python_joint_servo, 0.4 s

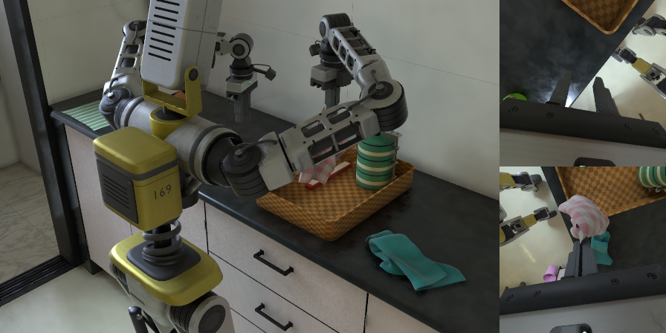R joints 116 34 -88 94 112 -105 -22, 426 -134 367, 1 0 -100, 100 -8 1, 2. L joints 118 45 -110 105 109 -85 -15, 430 193 253, -1 0 -100, -94 -34 1, 36. Torso joints 479. Base. Camera -660 -964 962, 61 63 -48, 71 -70 -2
right.servo_j([2.017, 0.595, -1.529, 1.633, 1.963, -1.827, -0.392])
right.gripper.move(0.002)
left.servo_j([2.052, 0.782, -1.927, 1.825, 1.899, -1.488, -0.258])
left.gripper.move(0.036)
torso.move(0.479)
base.move(0.000, 0.000, 0.000)

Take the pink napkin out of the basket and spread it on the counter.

right.servo_j([2.017, 0.599, -1.528, 1.637, 1.964, -1.828, -0.391])
right.gripper.move(0.004)
base.move(-0.004, 0.000, -0.079)
